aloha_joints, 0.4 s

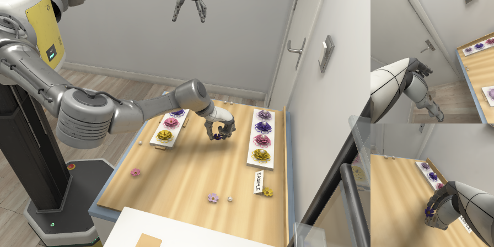R joints 62 62 -82 102 41 -47 68, 713 -263 67, 1 0 -100, 99 14 1, 27, tips 15 27 135, 26 70 135, 7 70 136, -11 44 70. L joints 74 62 -53 123 63 -91 73, 642 189 336, 0 0 -100, -100 0 0, 104, tips 9 10 133, 25 -112 135, 6 -113 135, -11 -113 131. Torso joints 739. Base. Camera 524 -952 702, 8 77 -64, 100 -9 1
[1.296, 1.086, -0.929, 2.142, 1.096, -1.582, 1.273, 1.00, 0.009, 0.010, 0.133, 0.025, -0.112, 0.135, 0.006, -0.113, 0.135, -0.011, -0.113, 0.131, 1.091, 1.077, -1.435, 1.788, 0.710, -0.829, 1.188, 0.26, 0.015, 0.027, 0.135, 0.026, 0.070, 0.135, 0.007, 0.070, 0.136, -0.011, 0.044, 0.070, 0.739, 0.000, 0.000, 0.000]

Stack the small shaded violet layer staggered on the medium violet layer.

[1.295, 1.086, -0.929, 2.142, 1.095, -1.581, 1.273, 1.00, 0.009, 0.010, 0.133, 0.025, -0.112, 0.135, 0.006, -0.113, 0.135, -0.011, -0.113, 0.131, 1.077, 0.998, -1.401, 1.972, 0.584, -1.153, 1.492, 0.23, 0.015, 0.029, 0.134, 0.025, 0.068, 0.135, 0.007, 0.070, 0.135, -0.011, 0.044, 0.070, 0.739, 0.000, 0.000, 0.000]
